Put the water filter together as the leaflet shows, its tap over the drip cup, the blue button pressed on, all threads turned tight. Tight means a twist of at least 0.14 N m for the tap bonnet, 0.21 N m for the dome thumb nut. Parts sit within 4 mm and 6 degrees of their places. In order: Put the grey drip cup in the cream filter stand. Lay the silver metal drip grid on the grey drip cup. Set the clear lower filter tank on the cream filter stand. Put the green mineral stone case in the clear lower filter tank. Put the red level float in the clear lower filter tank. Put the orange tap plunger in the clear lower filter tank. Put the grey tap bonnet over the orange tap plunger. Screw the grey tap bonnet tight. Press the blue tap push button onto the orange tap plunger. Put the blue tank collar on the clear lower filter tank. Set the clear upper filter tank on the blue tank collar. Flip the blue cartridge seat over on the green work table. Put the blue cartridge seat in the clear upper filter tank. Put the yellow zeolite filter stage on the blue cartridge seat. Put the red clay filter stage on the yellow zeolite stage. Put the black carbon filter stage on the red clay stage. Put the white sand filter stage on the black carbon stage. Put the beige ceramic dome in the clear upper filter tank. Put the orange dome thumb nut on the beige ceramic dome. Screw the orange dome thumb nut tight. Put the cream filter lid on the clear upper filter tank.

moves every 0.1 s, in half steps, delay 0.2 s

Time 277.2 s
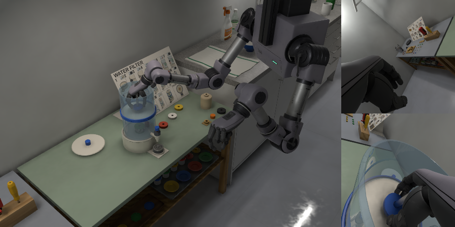C535 R446750630502600497400502493047t515515624i523577625m505577625r488542556l472540551e546721647 L534702489485593467591526533024t515473624i522433626m505434625r489460566l473462559e608728528

hold
Rt505540487i498479495m500480494r500501500
R500498500t502520497i499490499m500490498
Rt499500500i500500501m500499500r500499500
R500498500t500499500i500501500m500501500r500499500
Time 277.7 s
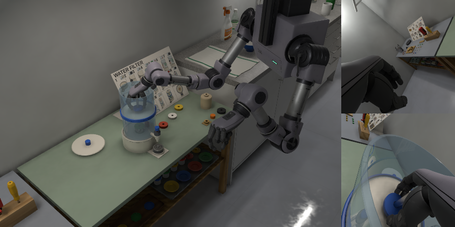C535 R445751630501600497400501493047t515515624i523577625m505577625r488543556l472540551e546721648 L534702489485593467591526533024t515473624i522433626m505434625r489460566l473462559e608728528

R500498500
R500494500t500501500i500501500m500501500
R500486500t500499500i500501500m500501500
R500458500t500496500i500505500m500505500r500500501l500500501
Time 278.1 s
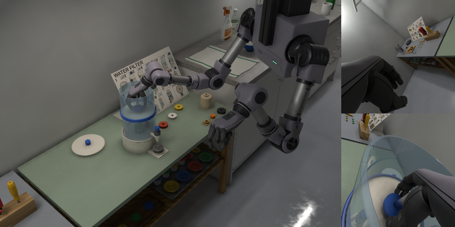C535 R445750630501600497400501493052t515512625i523579626m505579626r488542556l472540551e546721648 L534702489485593467591526533024t515473624i522433626m505434625r489460566l473462559e608728528

R498428499t500492499i501508499m500509499r500499505l500499504
R498402499t500494500m500508500r500498507l500499504
R500390500t500497500m500504500r500498506l500499505
R500398500t500501500i500500501m500499500r500499505l500499504
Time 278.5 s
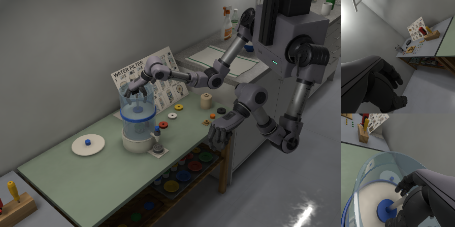C535 R445740629501600497400501493063t515507624i524585625m505586625r488541559l473539553e544720647 L534702489485593467591526533024t515473624i522433626m505434625r489460566l473462559e608728528

R501416503i500499500l500499504
R505440516500500500500r500500502
R513456538498502504500i500499500r500500501
R526468573496504507500r500500501
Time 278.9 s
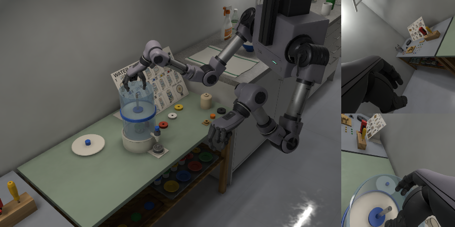C535 R446721630501600497400501493065t515507624i524587625m505586625r489540565l473538559e538714644 L534702489485593467591526533024t515473624i522433626m505434625r489460566l473462559e608728528

R539480602497504510500
R550496614499502511500
R556516613504498509500
R556540604507494504500
